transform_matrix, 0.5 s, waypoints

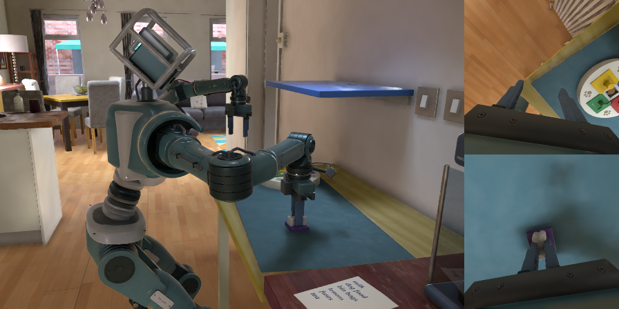R 345 -386 38, 1 0 -100, -18 -98 0, 12. L 442 234 160, 0 0 -100, 42 -91 0, 70. Base. Camera -191 -1193 459, 38 89 -24, 92 -39 0
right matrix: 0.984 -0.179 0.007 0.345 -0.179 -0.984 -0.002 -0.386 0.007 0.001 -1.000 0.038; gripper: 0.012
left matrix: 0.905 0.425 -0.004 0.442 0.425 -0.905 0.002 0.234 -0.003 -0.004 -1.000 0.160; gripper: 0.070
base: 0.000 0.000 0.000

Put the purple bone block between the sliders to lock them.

right matrix: 0.976 -0.216 0.000 0.349 -0.216 -0.976 0.000 -0.376 0.000 0.000 -1.000 0.058; gripper: 0.008
